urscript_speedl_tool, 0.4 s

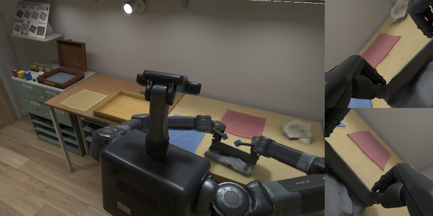R 439 771 798, 12 97 19, 28 -22 94, 0, tips 15 39 125, 23 51 126, 4 49 126, -12 47 122, -28 49 110. L 284 756 888, 12 97 19, -72 22 -66, 0, tips 15 -39 125, 22 -49 125, 3 -48 125, -13 -47 122, -28 -49 109. Base. Camera 1602, 0 54 84, 100 1 0

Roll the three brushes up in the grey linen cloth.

speedl(in_tool([0.002, -0.013, -0.014, -0.05, 0.00, -0.01]), a=5) # right
rq_move(255) # right
set_thumb([0.000, 0.000, 0.000]) # right
set_index([0.000, 0.000, 0.000]) # right
set_middle([0.000, 0.000, 0.000]) # right
set_ring([0.000, 0.000, 0.000]) # right
set_little([0.000, 0.000, 0.000]) # right
speedl(in_tool([0.003, 0.015, -0.015, 0.07, -0.02, 0.00]), a=5) # left
rq_move(255) # left
set_thumb([0.000, 0.000, 0.000]) # left
set_index([0.000, 0.000, 0.000]) # left
set_middle([0.000, 0.000, 0.000]) # left
set_ring([0.000, 0.000, 0.000]) # left
set_little([0.000, 0.000, 0.000]) # left
set_base([0.000, 0.000, 0.000])
